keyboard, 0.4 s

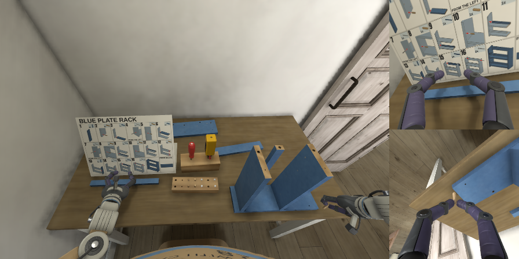R 529 662 189, 5 95 31, -80 -15 59, 2, tips 0 -7 145, 0 12 146. L -318 653 318, -17 43 89, 97 25 6, 39, tips 0 28 146, 0 -28 146. Base. Camera 744, 0 75 66, 100 0 0

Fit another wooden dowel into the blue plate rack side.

R> a44 r6 w59 i9 q32 l1 x2 thumb 0 3 -2 index 0 -4 -2
